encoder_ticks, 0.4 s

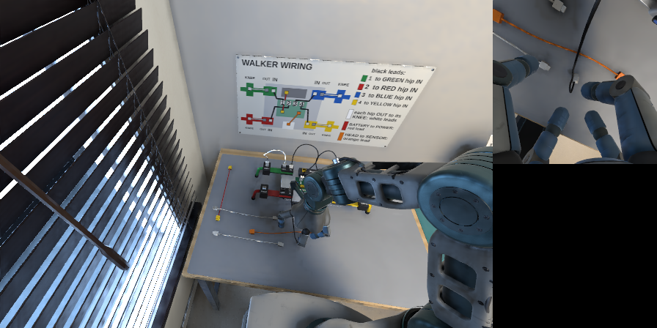R joints 68 -109 23 121 0 36 140, 378 61 105, 1 0 -100, -17 -99 0, 84, tips 0 -71 158, 24 0 158, 0 32 158, -24 0 158. Torso joints 579. Base. Camera 17 178 807, 65 13 -75, 19 -98 0
2826,812,2308,3424,2051,2456,3638,84,0,-71,158,24,0,158,0,32,158,-24,0,158,579,0,0,2048

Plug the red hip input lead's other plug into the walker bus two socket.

2867,782,2334,3401,2048,2449,3986,84,0,-71,158,25,0,158,0,32,158,-24,0,158,579,0,0,2048
